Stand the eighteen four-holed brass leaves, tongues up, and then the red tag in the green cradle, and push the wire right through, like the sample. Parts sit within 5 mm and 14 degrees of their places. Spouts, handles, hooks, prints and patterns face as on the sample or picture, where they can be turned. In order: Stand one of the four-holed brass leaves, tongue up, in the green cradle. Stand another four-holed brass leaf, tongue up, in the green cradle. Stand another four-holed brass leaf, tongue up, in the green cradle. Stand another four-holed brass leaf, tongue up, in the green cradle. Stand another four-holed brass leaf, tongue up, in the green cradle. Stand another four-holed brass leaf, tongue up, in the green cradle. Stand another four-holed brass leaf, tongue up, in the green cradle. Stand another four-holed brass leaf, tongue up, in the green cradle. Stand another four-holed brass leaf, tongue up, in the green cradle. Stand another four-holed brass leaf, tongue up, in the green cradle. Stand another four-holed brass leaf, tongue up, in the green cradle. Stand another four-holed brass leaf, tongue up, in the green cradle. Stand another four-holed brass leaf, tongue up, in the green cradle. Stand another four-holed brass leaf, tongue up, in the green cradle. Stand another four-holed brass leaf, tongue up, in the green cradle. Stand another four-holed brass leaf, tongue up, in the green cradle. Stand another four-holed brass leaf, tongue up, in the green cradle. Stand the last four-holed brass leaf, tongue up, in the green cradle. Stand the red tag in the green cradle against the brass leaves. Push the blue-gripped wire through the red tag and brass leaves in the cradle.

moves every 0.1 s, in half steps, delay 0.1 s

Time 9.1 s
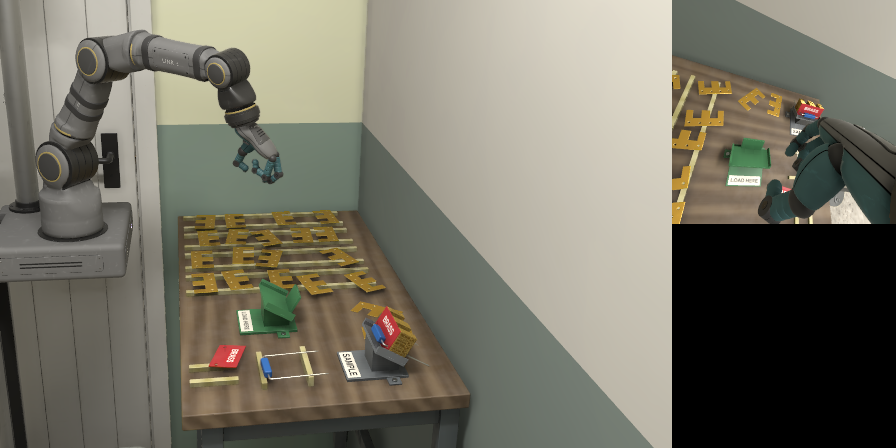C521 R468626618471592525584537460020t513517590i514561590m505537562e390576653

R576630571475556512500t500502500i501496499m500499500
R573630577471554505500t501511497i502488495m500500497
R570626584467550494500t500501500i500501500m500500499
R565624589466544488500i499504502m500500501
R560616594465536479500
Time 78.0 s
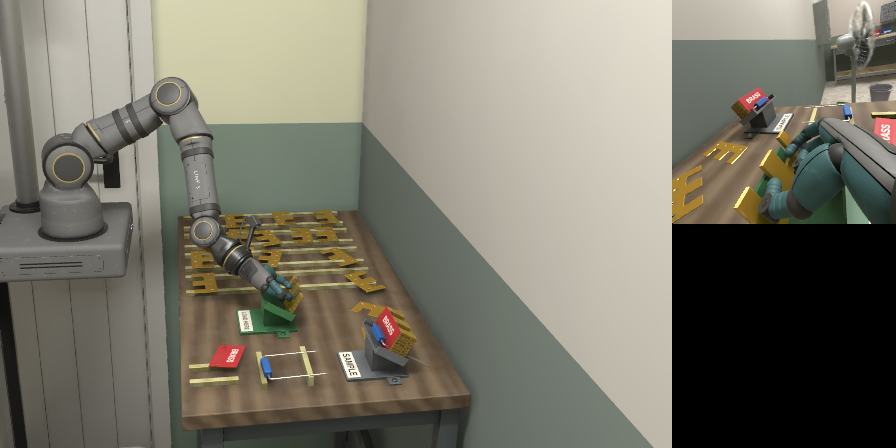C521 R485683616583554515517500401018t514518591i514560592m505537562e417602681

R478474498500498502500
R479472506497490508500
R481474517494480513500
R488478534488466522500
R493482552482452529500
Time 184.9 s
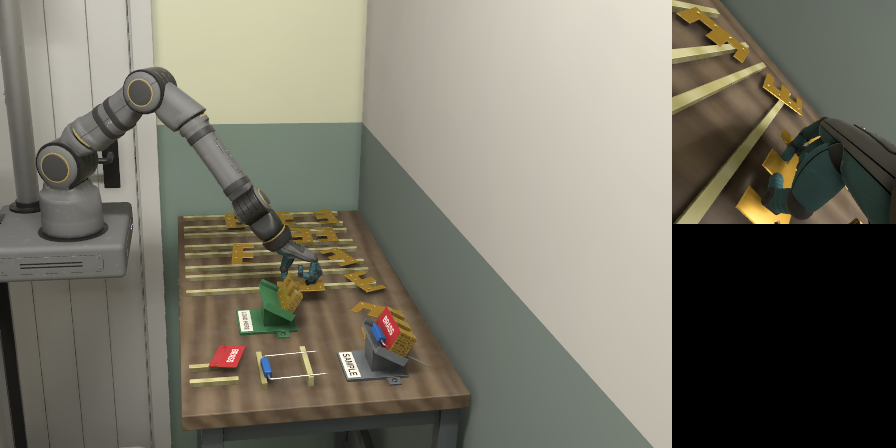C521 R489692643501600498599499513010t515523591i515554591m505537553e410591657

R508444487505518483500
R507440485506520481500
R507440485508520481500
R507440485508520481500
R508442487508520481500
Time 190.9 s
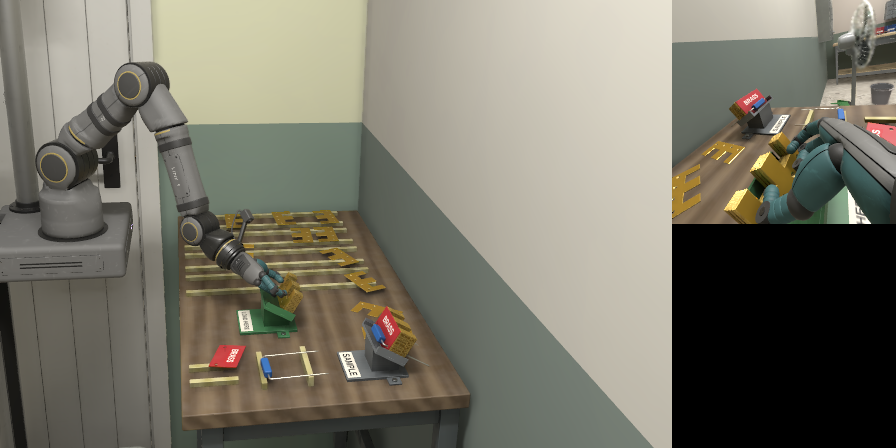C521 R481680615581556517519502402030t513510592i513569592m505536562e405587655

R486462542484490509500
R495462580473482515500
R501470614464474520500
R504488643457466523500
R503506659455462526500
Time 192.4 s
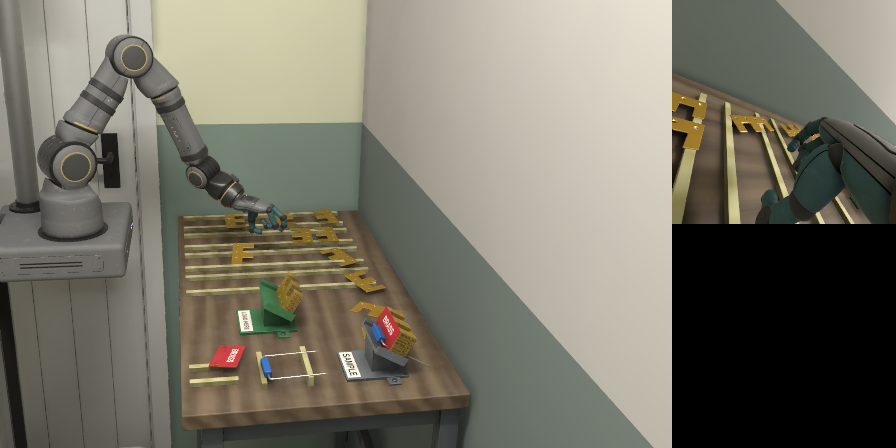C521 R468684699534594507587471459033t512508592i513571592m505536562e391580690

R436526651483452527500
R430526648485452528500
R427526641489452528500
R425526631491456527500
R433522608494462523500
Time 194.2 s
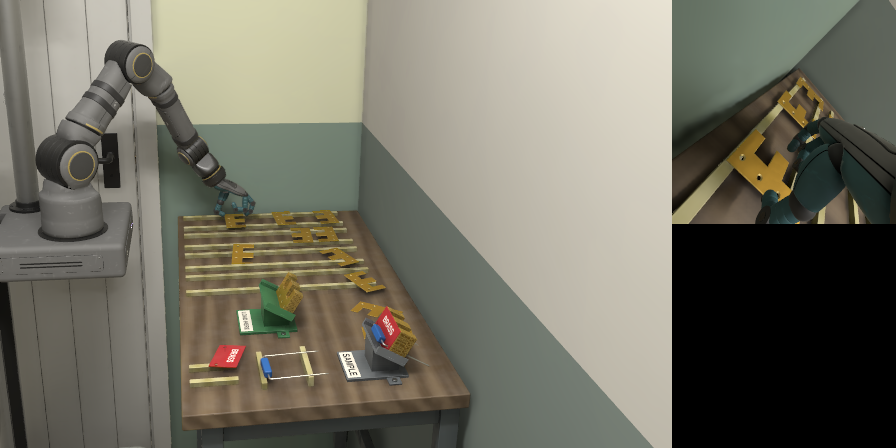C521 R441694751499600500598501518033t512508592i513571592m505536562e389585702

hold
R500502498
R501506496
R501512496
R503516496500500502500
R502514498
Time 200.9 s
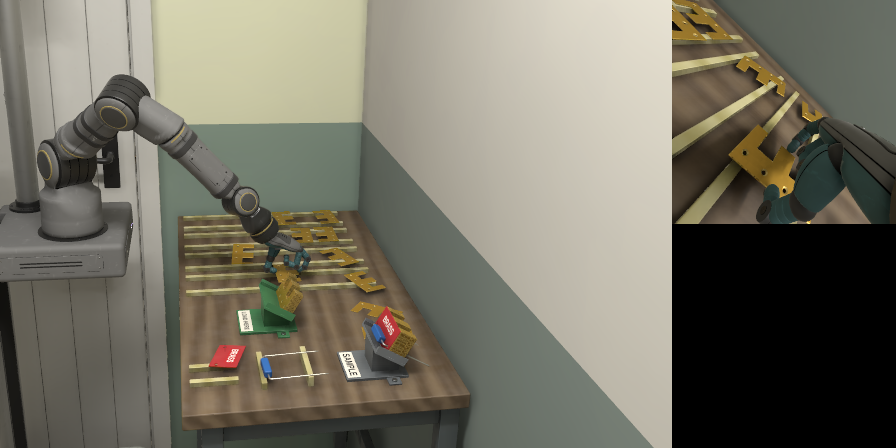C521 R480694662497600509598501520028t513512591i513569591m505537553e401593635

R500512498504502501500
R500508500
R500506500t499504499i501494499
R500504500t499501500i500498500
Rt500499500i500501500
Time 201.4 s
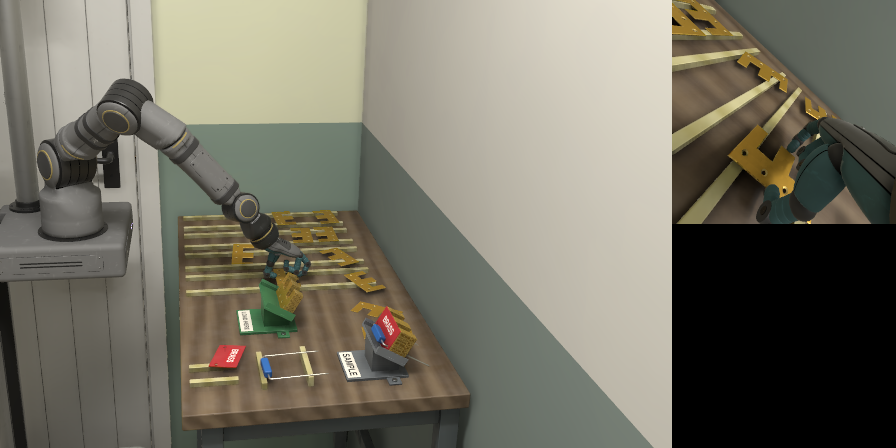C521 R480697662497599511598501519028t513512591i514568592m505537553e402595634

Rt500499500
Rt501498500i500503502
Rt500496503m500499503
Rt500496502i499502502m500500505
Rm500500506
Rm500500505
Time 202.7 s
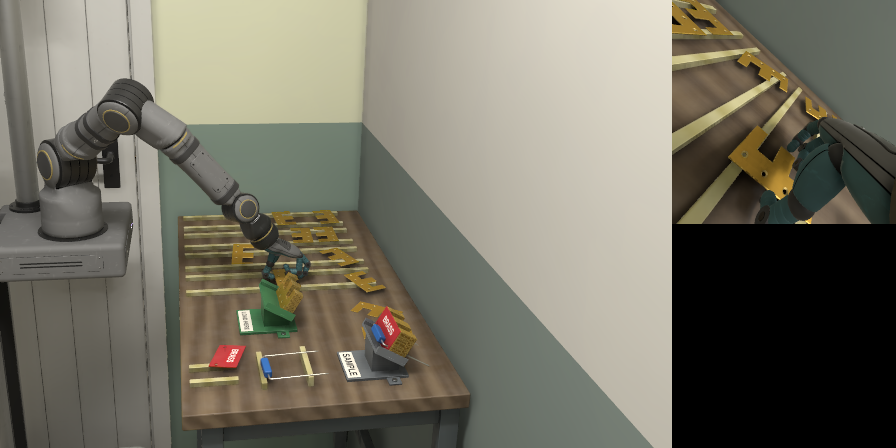C521 R479697662497599511598501519033t513508593i512570593m505537562e402595634

R502474498498502500500t500506499i500496499m500500498
R511470496498510500500t500503499i500496499m500500501
R520470493498522500500m500500501
R530472489498536502500i500497500
R537474486496550501500t500501500
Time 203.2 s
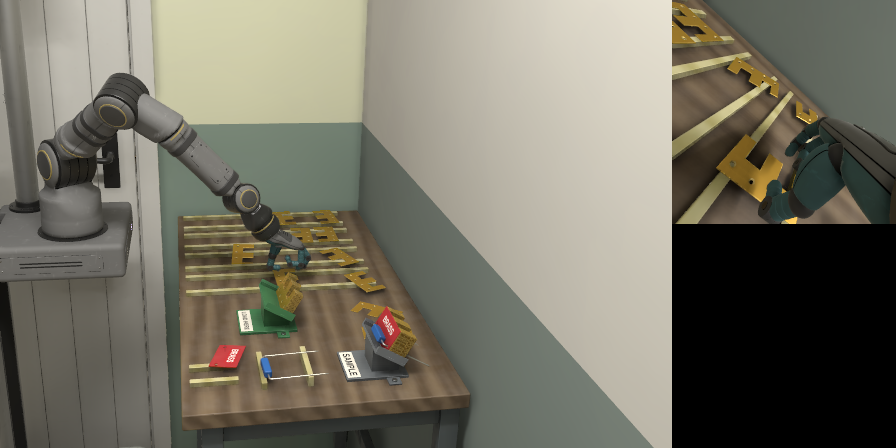C521 R481691661498599510599501514020t513517590i514562591m505537562e401592636

R542480483496562501500t500499500i500498500m500500499
R542482481494570501500t500499500i500500501m500499500
R534488480492582501500t501501500i500501500m500499500e525502631
R524490482491590502500i500501500m500500501e523512616
R508494489491596504500t500501500e519520597
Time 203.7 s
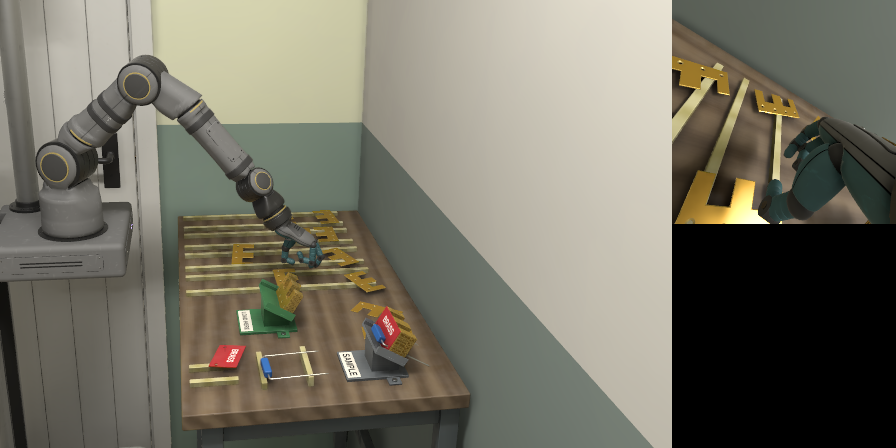C521 R489688658500600508594503467019t514517590i514560592m505536562e406587661

R492498497491598504500m500501500
R474514509493596507500
R462526519493592507500
R458534527495580507500
R462534528495562505500
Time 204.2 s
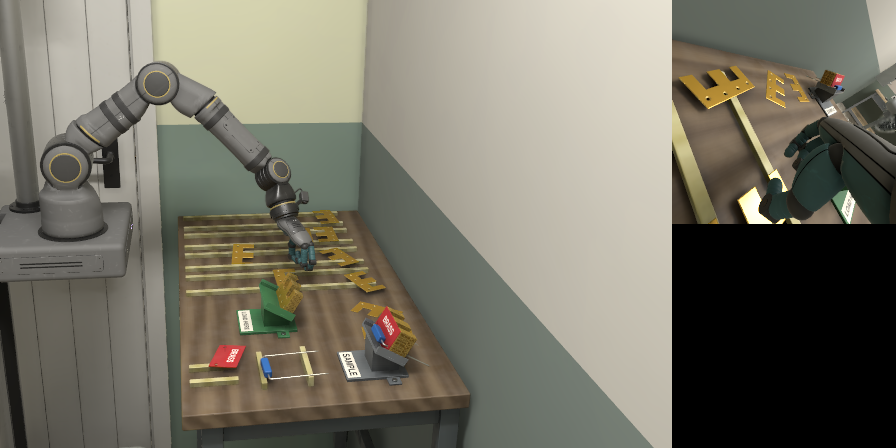C521 R487689658500600503549502413018t514518590i514561592m505537563e411592678

R474524522497540504500
R486514512499522504500
R495506505500510502500
hold
hold
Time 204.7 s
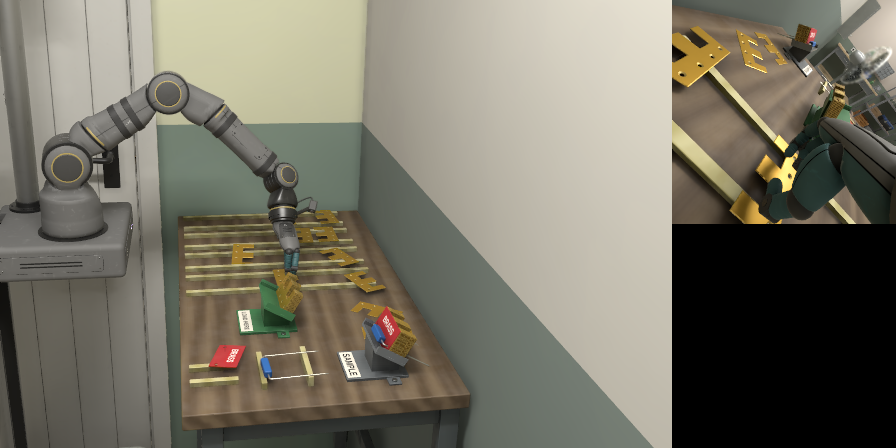C521 R481694662497600501519501402018t514518590i514561592m505537563e414598682

hold
R498502498
R498506498500498500500
R498512498
R498516498498498500500
R498514500
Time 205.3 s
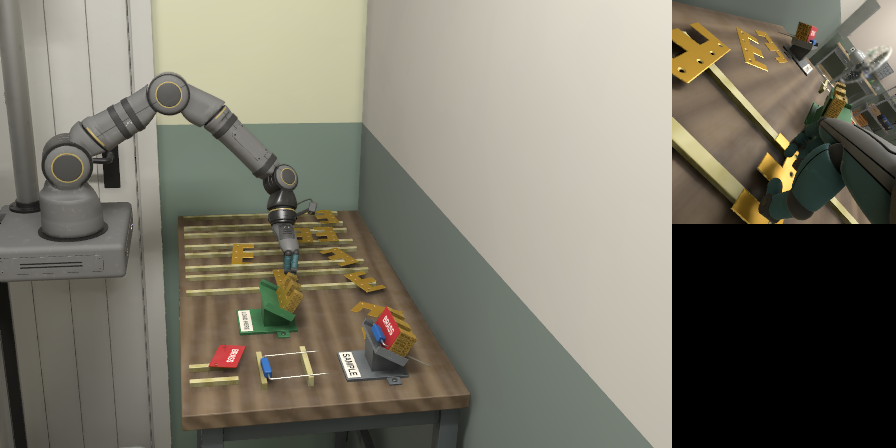C521 R481695662497600500519501402018t514518590i514561592m505537563e414598682

R498510500
hold
hold
R500502498
Rt501505500i501495500
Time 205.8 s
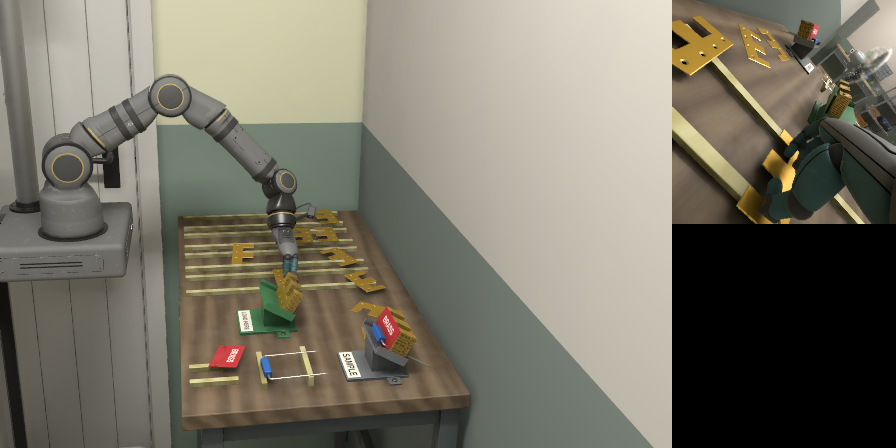C521 R481697662498600500520500402018t514518590i514561592m505537563e414599683

R500500498
Ri500495500
Ri500495500
Rt500501500i500495500
Rt500502500i501495500
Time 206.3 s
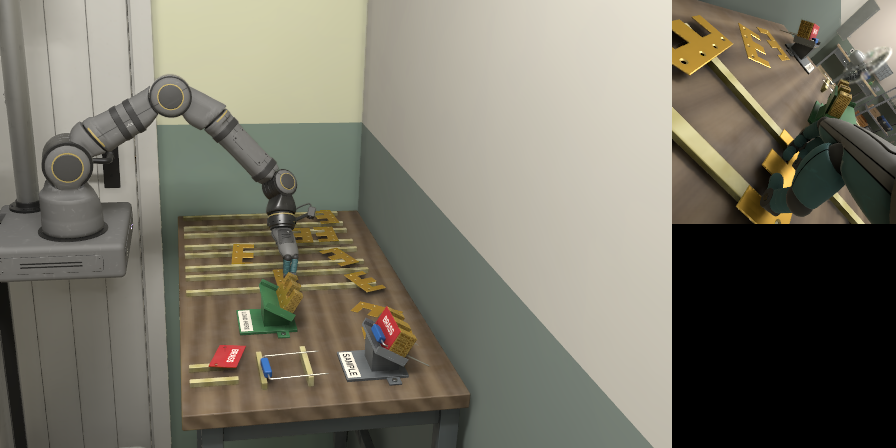C521 R481697662498600500520500402010t515523590i514555592m505537562e414599683

Rt499500500i500499499
Rt500503499i501497498m500500498
Rt500505498i501495497m500500497
hold
R500498500t501507497i501493497m500500497
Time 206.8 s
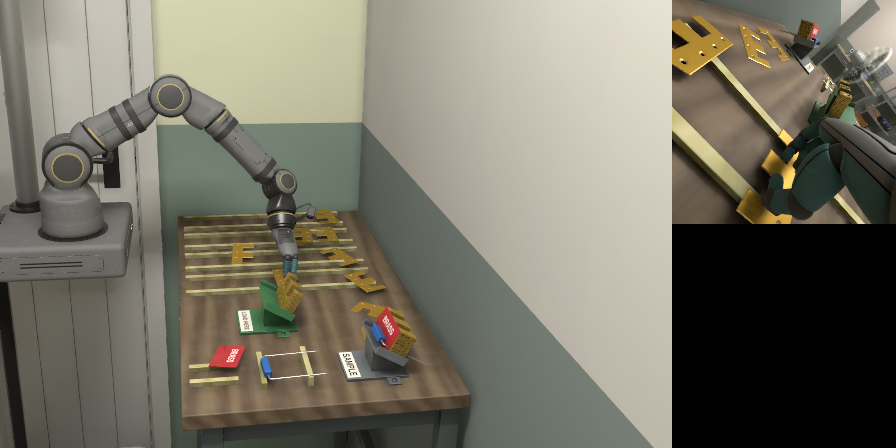C521 R481697662498600500520500402010t514523591i515554592m505537561e414599683

R500494500
R500488500m500500497
R500480498
R500476498e491488502
R500474498m500500498e491486502
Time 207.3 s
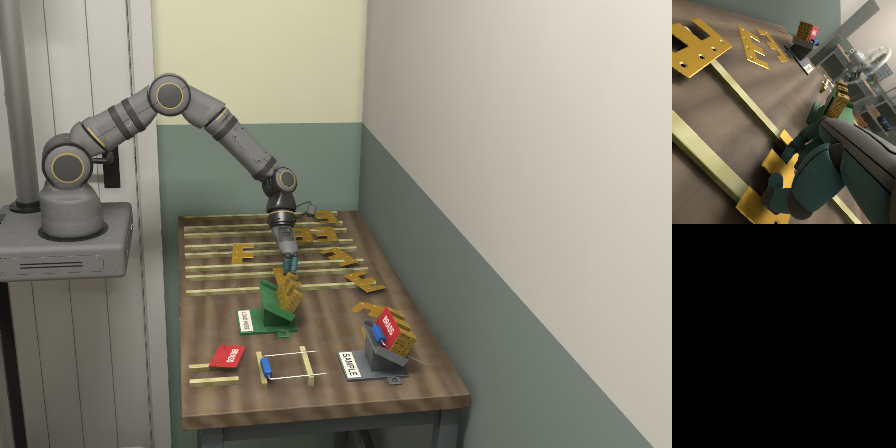C521 R481696662498600500520500402010t515523591i515554592m505537557e414598683

R500476500e491488502
R500480498
R500486498m500500498
hold
hold
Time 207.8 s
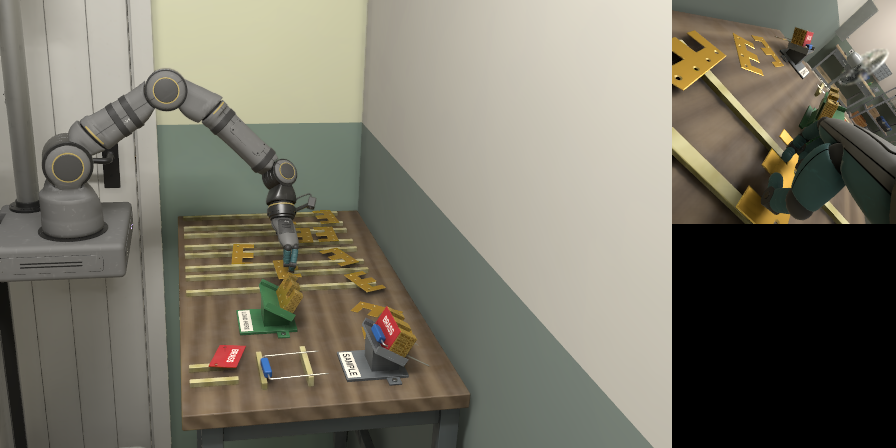C521 R481691662498600500520500402010t515523591i515554592m505537555e412596683

hold
R500498498
R501494496501500496500
R499486492502500488500
R499476484504500478500
R498464475506500469500
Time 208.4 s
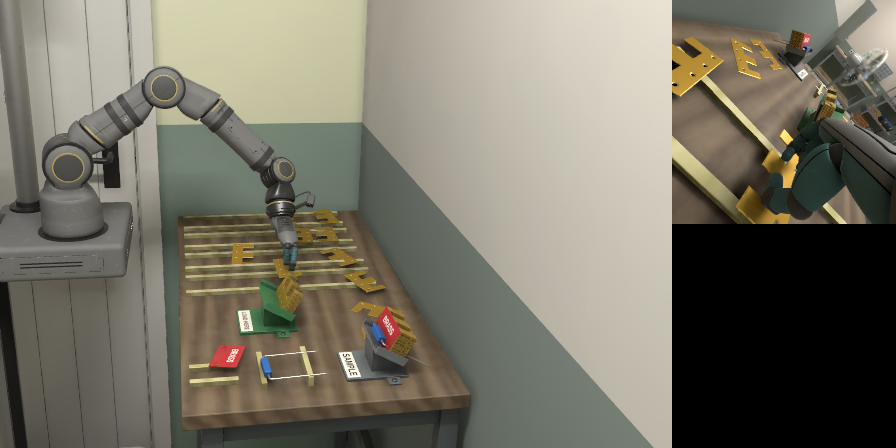C521 R481689661502600500520500402010t515523591i515554592m505537553e411595683

R498454467507500461500
R496450465508500457500
R496450465508500455500
R498454467510500459500
R498458469508500465500
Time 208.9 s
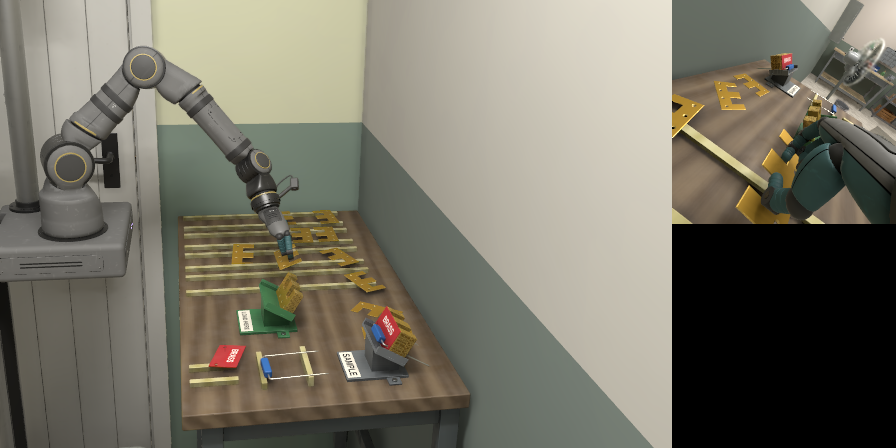C521 R482679654532595506520499402010t515523591i515554592m505537553e402585683

R499464473505502470500e471486523
R500470478505502474500
R499474482504500478500
R499478482503500482500
R499480484503500484500
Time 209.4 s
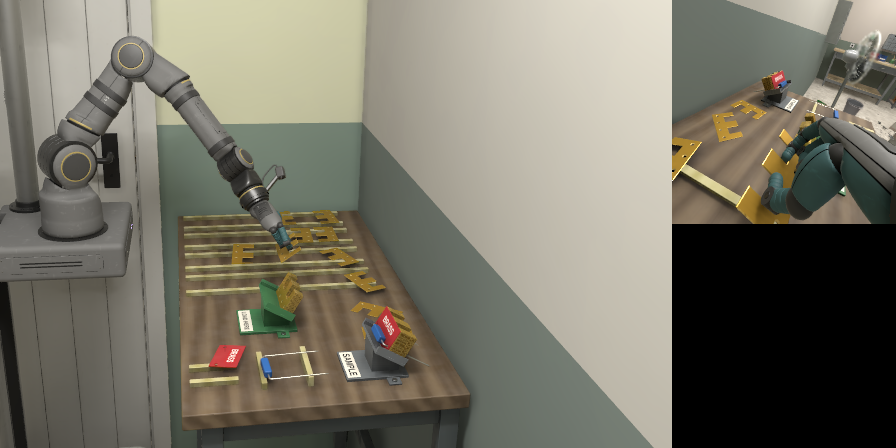C521 R482672649551585510520500402010t515523591i515554592m505537553e395581687

R501482484503502484500
R503482486503500486500e493516539
R501484486502502488500e494512531
R499488486502502488500e496498499
R499488486502502488500e498482469
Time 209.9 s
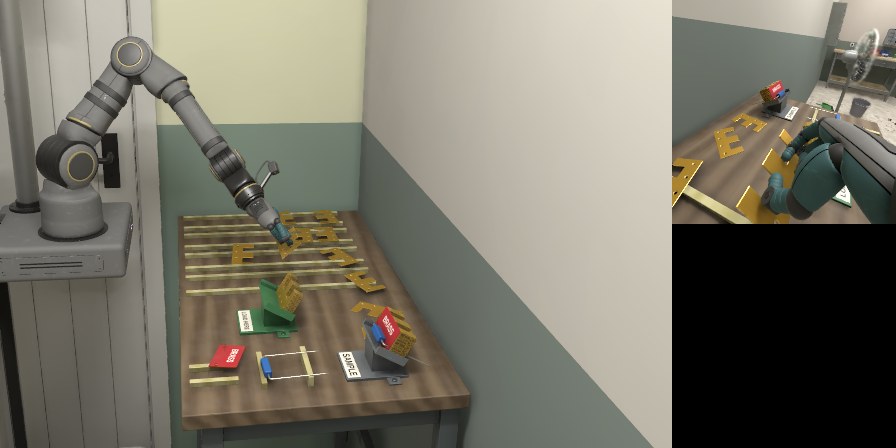C521 R482668646560579511519500402010t515523591i515554592m505537553e393583694

R501488484503500486500e497474449
R503486484503500486500e496476444
R501488482503500486500e497480449
R502490480503500484500e498484453
R502492476503500482500
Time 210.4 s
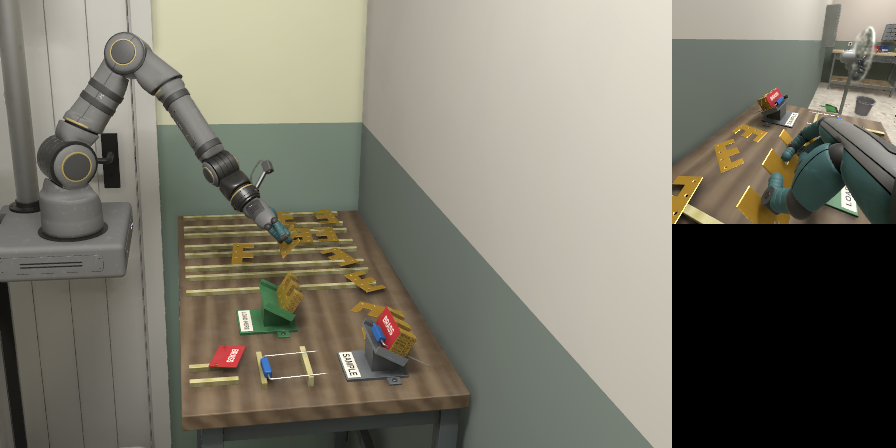C521 R482665643568573512518499402010t515523591i515554592m505537553e393579685

R503494472506500481500
R502494466506500479500
R502496458506498477500
R504498444504498476500
R507502430506500479500
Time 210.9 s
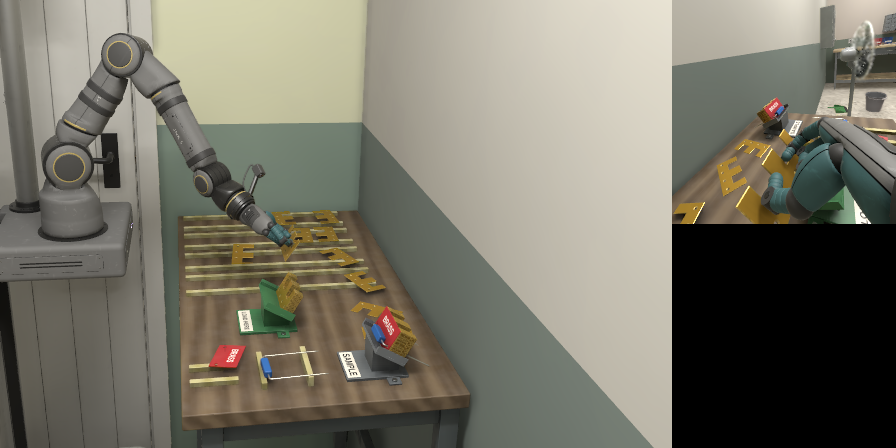C521 R483664635578560515519500402010t515523591i515554592m505537553e394578676

R509512420
R509524418
R506532432500500500500
R505534448500500502500
R503526470
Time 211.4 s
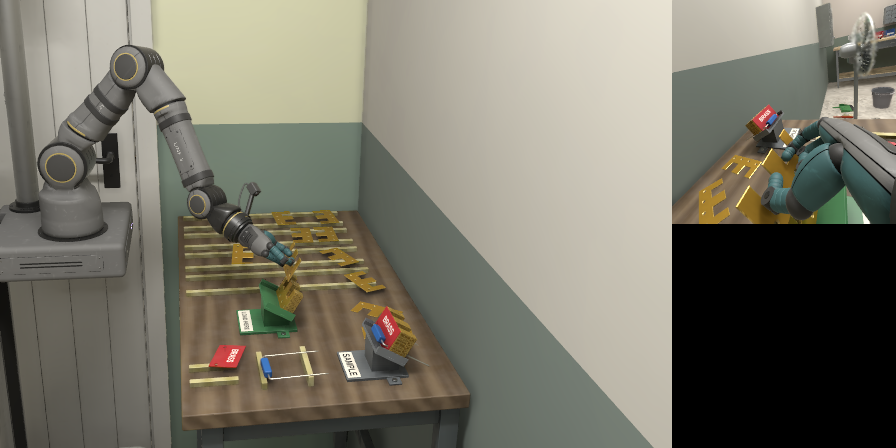C521 R485668619582554516519501402010t515523591i515554592m505537553e401582666

R501516482500500502500
hold
hold
hold
R500506500500502502500
R498512500
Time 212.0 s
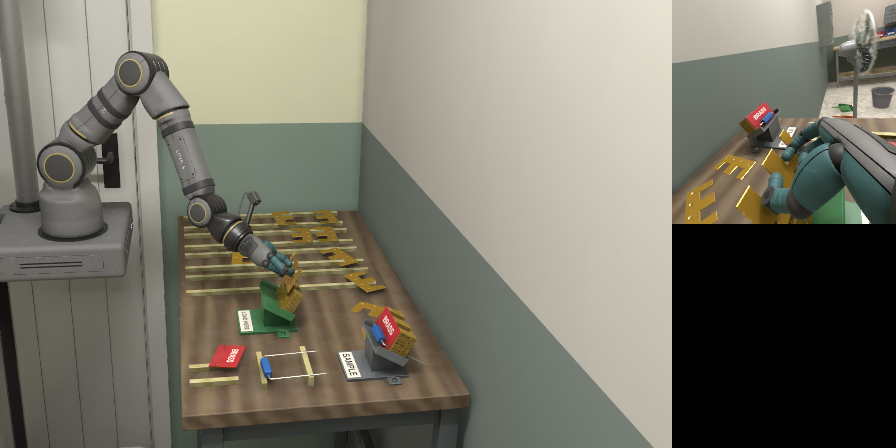C521 R485671616582555516519501402010t515523591i515554592m505537553e404584663

R494524501497502504500
R490532498
R488538498
R488538498
R490532498
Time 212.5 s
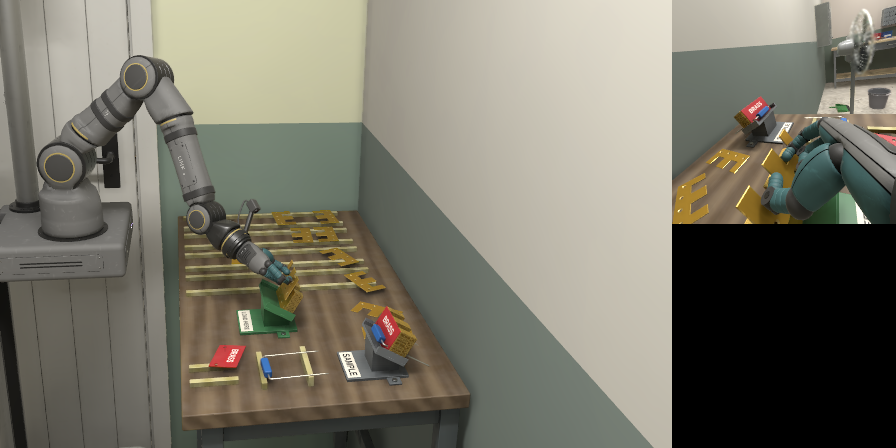C521 R484676616581557514518500402010t515523591i515554592m505537553e407587664

R492524499
R494516499
R498510500t501505498i501494498m500501499
Rt500502499i500498499m500501500
Rt500499500i500501500m500499500
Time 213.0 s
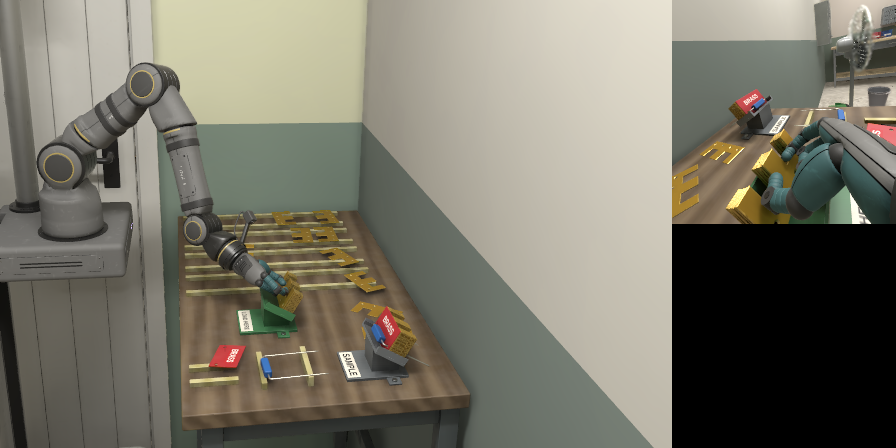C521 R482682616581557515518500402010t515523591i515554592m505537553e410590663

Rt500498500m500499501
Rt500497500i500502500
Rt499495500i499506499m500500503
Rt499497500m500500505
Ri499504500m500499506
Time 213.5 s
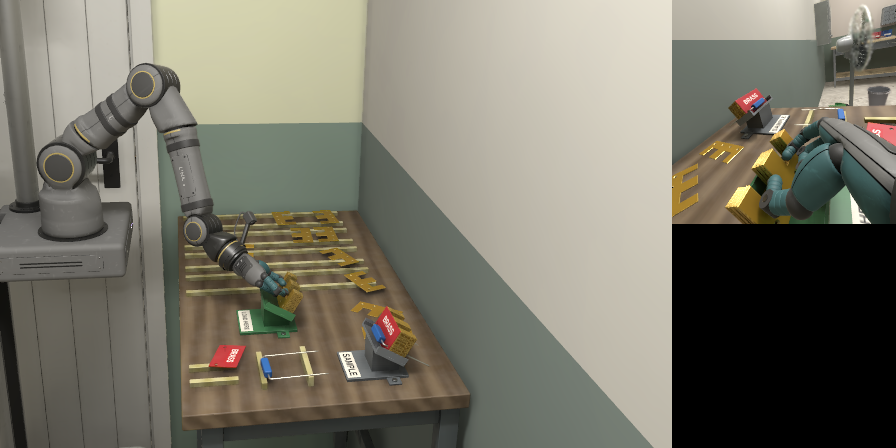C521 R482682616581557515518500402014t515520591i515556592m505537554e410590663

Rm500500505
Rm500500504
hold
hold
R494494499t499495500i499505500
R488488498t499490501i499511501
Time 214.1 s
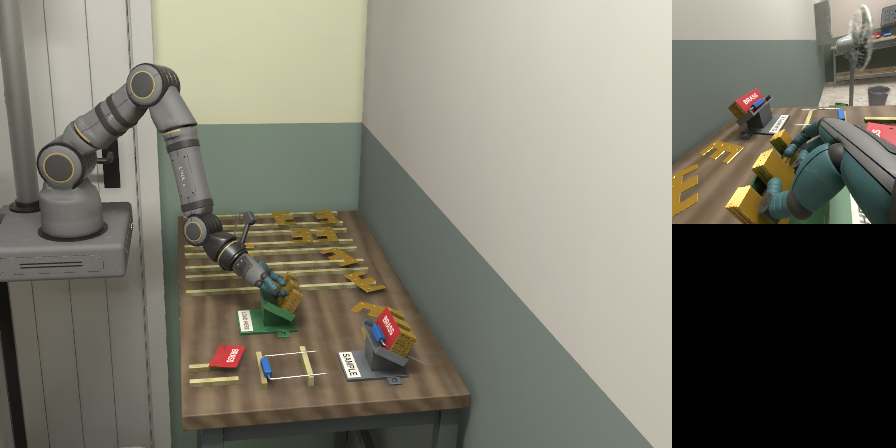C521 R482682616581557515518500402017t514518591i514560592m505536562e410590663

R480480496
R478474500498500502500
R477470516493496503500
R481468539489492506500
R487472573478484510500e470472551
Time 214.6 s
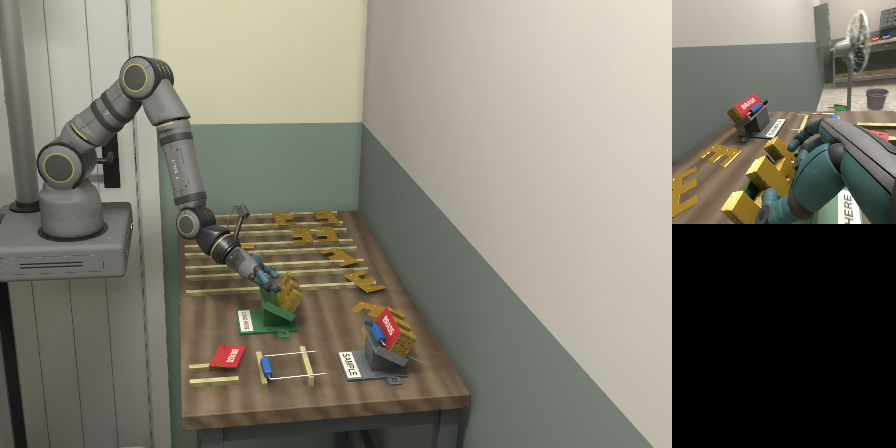C521 R478678616581557514518499402032t513508592i513571593m505536562e406586663

R493478602469478515500
R498492632462470519500
R499504648459466523500
R499514658457462523500
R501518661457458523500
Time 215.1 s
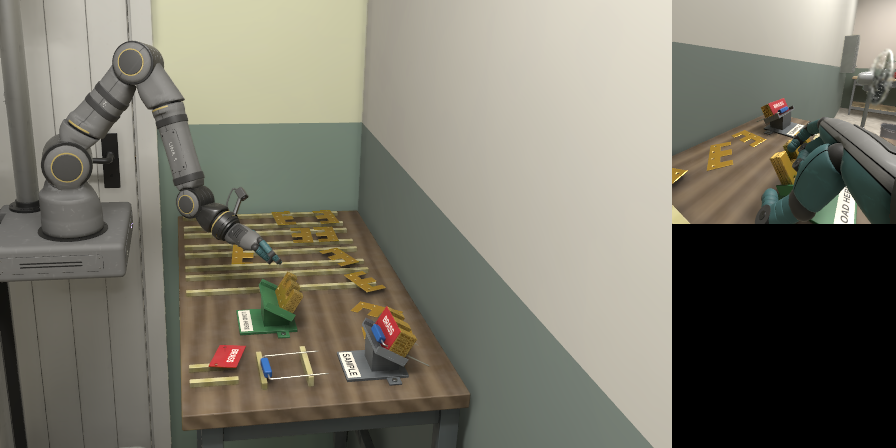C521 R476674639571570513536480409033t513508592i513571593m505536562e399581677

R499520660461456525500
R499522660463456526500
R499522660465454526500
R499524660467452526500
R499522660469450527500e471514558
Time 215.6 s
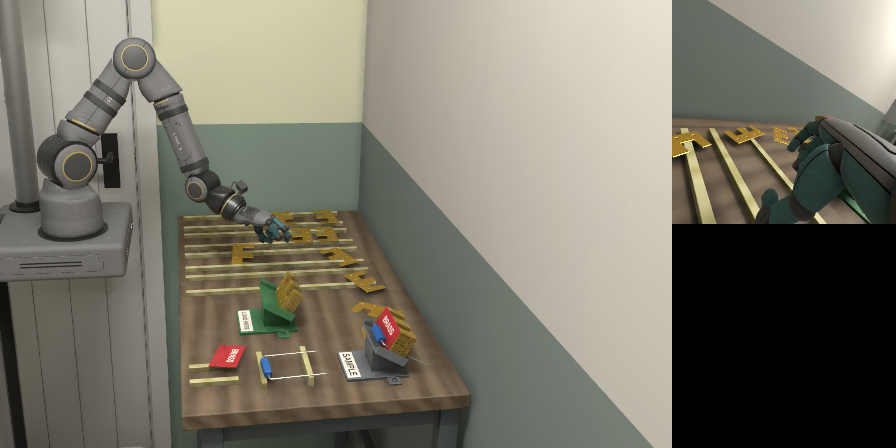C521 R475679675553585509567465435033t513508592i513571593m505536562e394582692

R499522660473450527500
R499522660475448528500
R500522657477448526500
R500522644481452525500
R499520628483456523500
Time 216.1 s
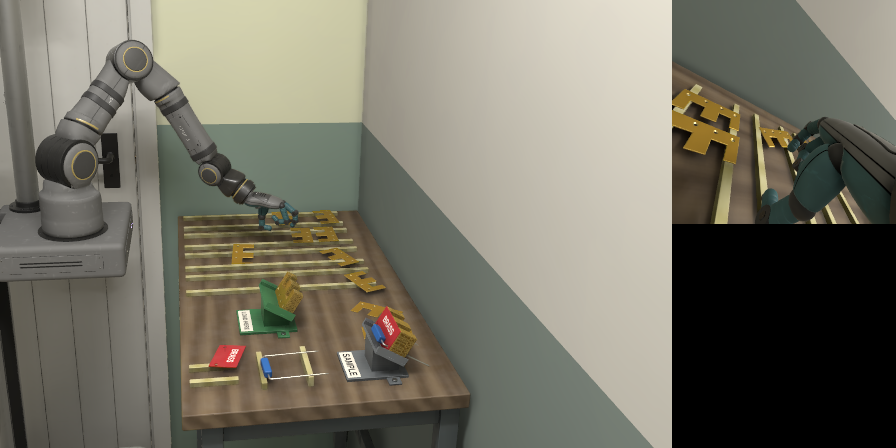C521 R474685710531595505592472473033t513508592i513571593m505536562e388586704

R499516608488464520500
R499514591491468517500e494530533
R502512580494472513500e525512496
R503512572495474513500e553498465
R503510570495476513500e561500456
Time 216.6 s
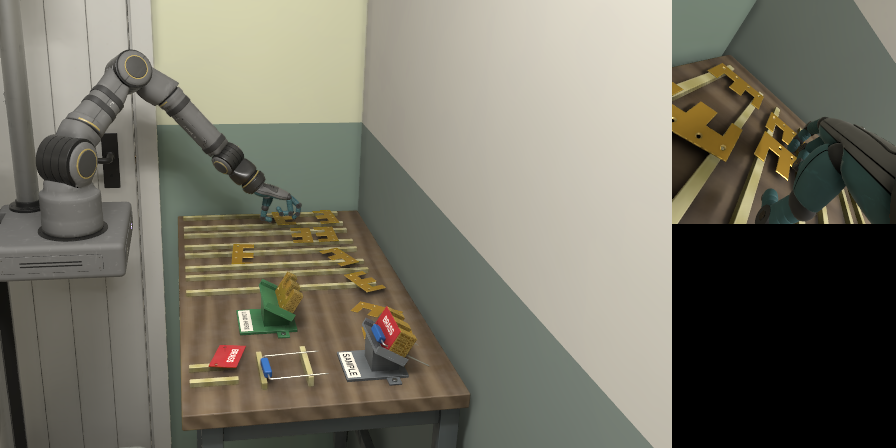C521 R473690735515599502599485503033t513508592i513571593m505536562e386593713

R501510571495474513500
R499510573495474513500
R499512571497474514500
R501510563497478514500
R501508551498482512500
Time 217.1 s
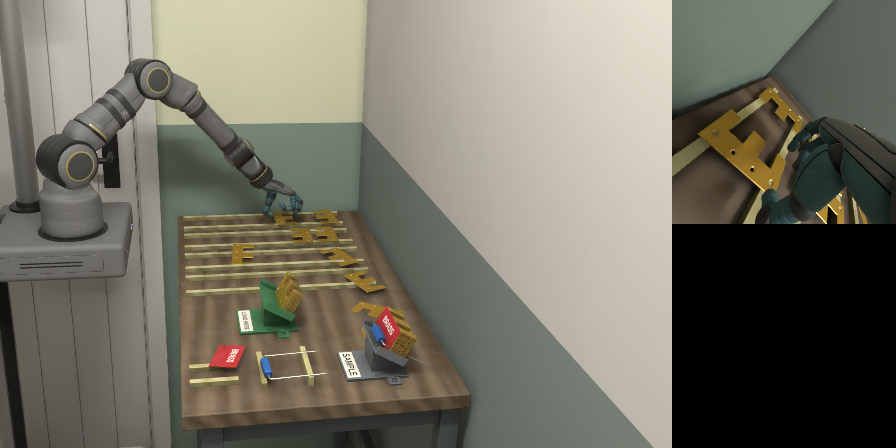C521 R473692751505600500598495522033t513508592i513571593m505536562e399596705

R500504533499486508500
R499502516
hold
R500500500
hold
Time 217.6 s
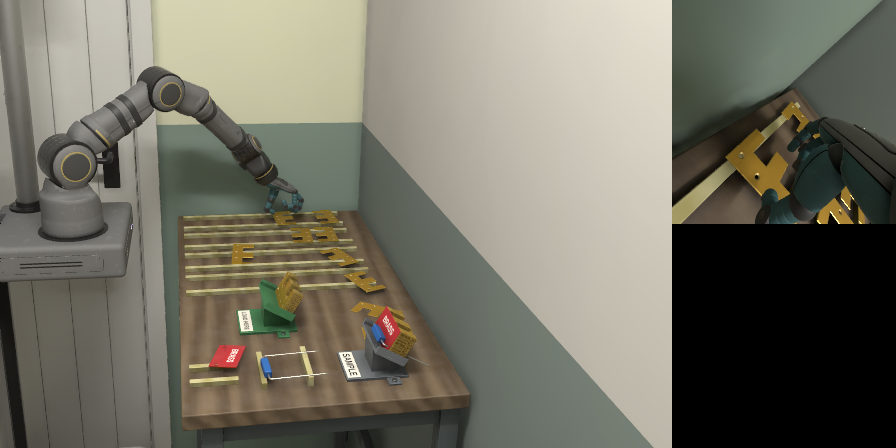C521 R473694758499600499595501531033t513508592i513571593m505536562e405600702

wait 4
R500498498
hold
hold
R501502496500504500500
R501506496500506500500
R498512498502510500500
R498514498502510500500
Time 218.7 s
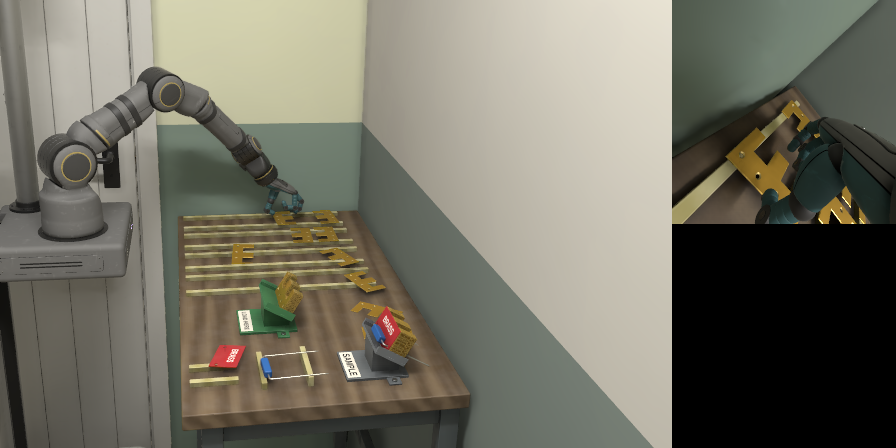C521 R473694758499600499596501528033t513508592i513571593m505536562e405600703

R501514496
R500510498
R500506498
hold
hold
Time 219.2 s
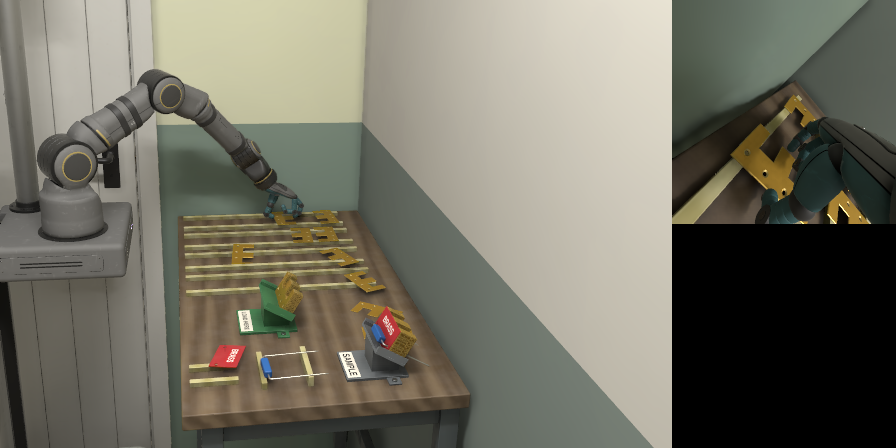C521 R472697758499600500597501525033t513508592i513571593m505536562e405602704

hold
Rt500505499i500495499
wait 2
Rt500500499i500499499
R500500498t500503499i500496498m500500499
Rt500505499i501495498m500500497
R500498498
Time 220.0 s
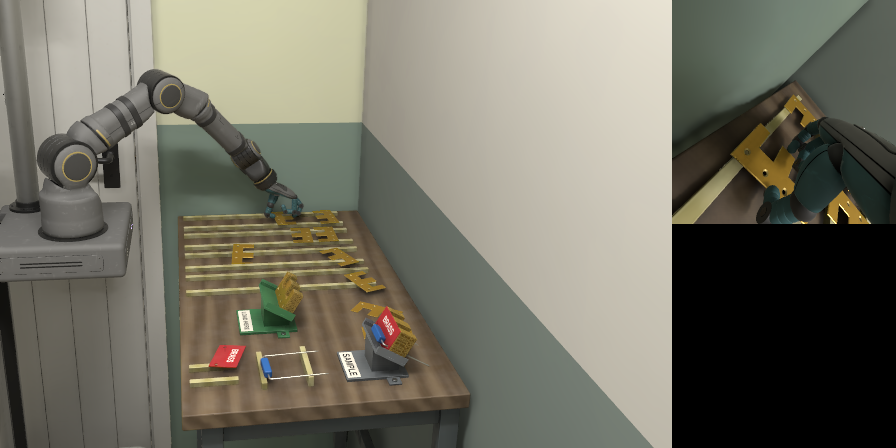C521 R472697758499600500597501525028t513511591i513568591m505536562e405602704

R500494498t500506499i501492499m500500497
R500486498m500500497
R500480498
R500476498
R500474498t500507498m500500497
